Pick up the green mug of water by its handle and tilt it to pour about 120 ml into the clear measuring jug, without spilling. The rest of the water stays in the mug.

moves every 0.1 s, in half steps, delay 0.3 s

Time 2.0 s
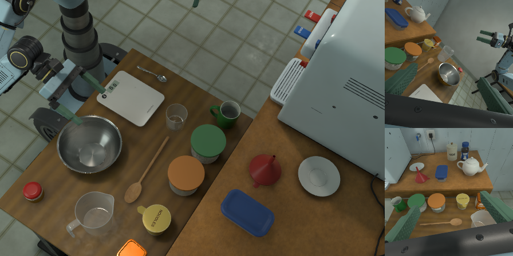C563 R466778397577548458459486410110e374808417 L521777496475535410409460510110e525823581

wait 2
R504502500502500499500
R509508500505500497500
R514512497508500498500
R521516498512500496500e515510499
R529520499513500495500e522514500
R536526500518500495500e525516501
R542530503520500495500e530516501
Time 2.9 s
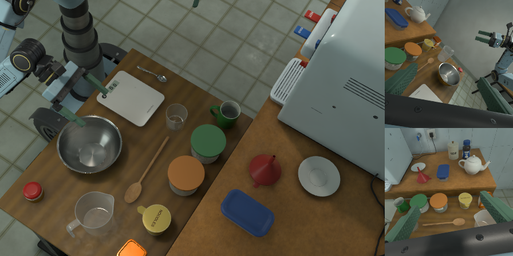C563 R469780397578548461459492409110e375809417 L521777496475535410409460510110e525823581

R550536506522500495500e532518502
R557542511525498496500
R564544515527498495500
R572548522527498495500e546520502
R580550529528496497500e552516501
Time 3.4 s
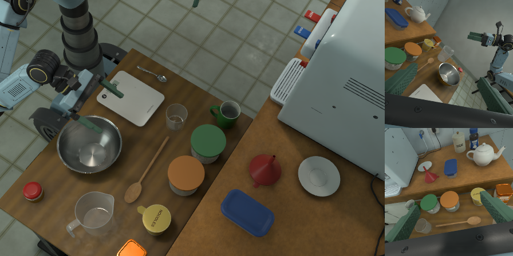C563 R481789398580552471459512409110e384813417 L521777496475535410409460510110e525822581

R584552538527496500500e555514502
R589554547527496500500e560512503
R592558559526496503500e563510504
R592558568522494504500e565506505
R592558575521494505500e568502506
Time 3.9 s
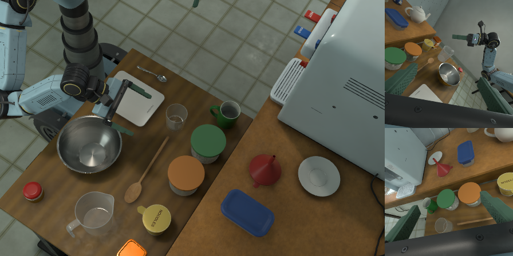C563 R503803407582556487462535414110e398818418 L521777496475535410409460510110e525823581

R590560585519494506500e571498507
R585560589515492508500e571494507
R581560594510492511500e572488509
R574560593505492511500e572484510
R567560592503492510500e571480511
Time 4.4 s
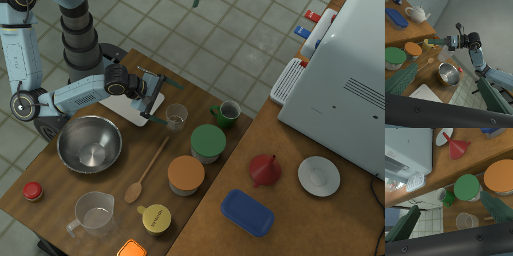C563 R527819427578562503464548420110e417818419 L521777496475535410409460510110e525823581

R558562587498492510500e568476510
R550558580494494510500e566472511
R542558570491494509500e564470515
R537558560488494508500e559466515
R532554545484494508500e556464514
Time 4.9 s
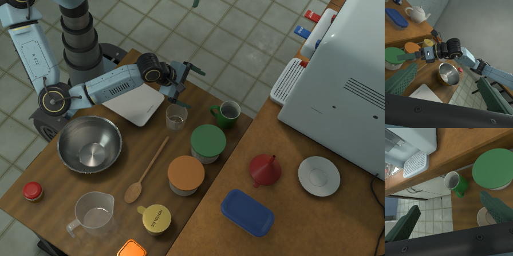C563 R544836451571570508465545418110e436812422 L521777496475535410409460510110e525823581

R526550534480496505500e552464514
R523544520479496504500e546464515
R521538510481496503500e541464515
R520534499480498501500e539464514
R518528491479498499500e533466512
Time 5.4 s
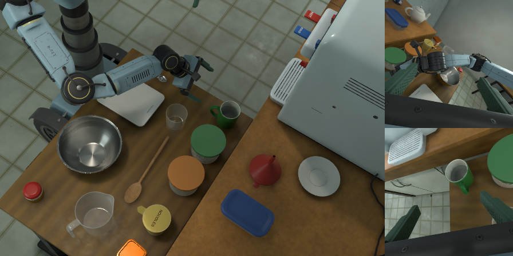C563 R553850462566575500466530411110e451803426 L521777496475535410409460510110e525823581

R516520483479498499500e531468513
R516516478479498499500e527468513
R515510477481498498500e524472512
R515506477486498498500e518476509
R513504478487500497500e516482510
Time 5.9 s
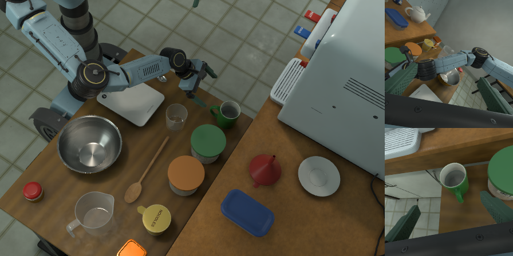C563 R558857459567573487468512406110e460794430 L521777496475535410409460510110e525823581

R510500479487500497500e513480507
R508498485490500498500e510486506
R506498490495500498500e506490504
R502502495497500499500
R501500497498500501500
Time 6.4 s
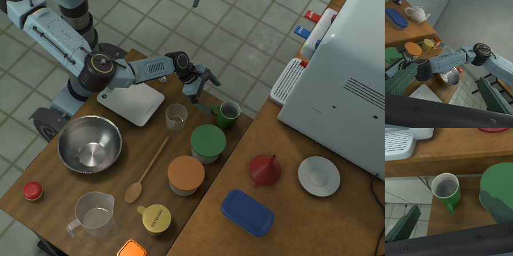C563 R561858453568570478469501405110e464788432 L521777496475535410409460510110e525823581

hold
hold
hold
R502514499501498502489
R504532503503498505465
R504554507503496510500
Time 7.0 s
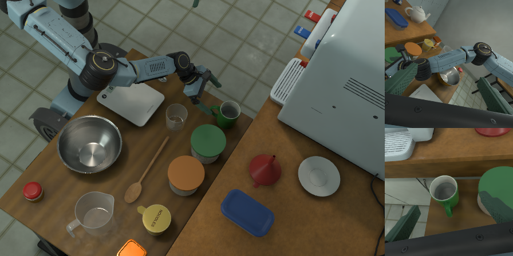C563 R561858453568570477469500405110e465788433 L521777496475535410409460510110e525823581

R505568509505496513460
R506572508505496513470
R506570508505494513476
R507556505503496510500
R510538502501498506500
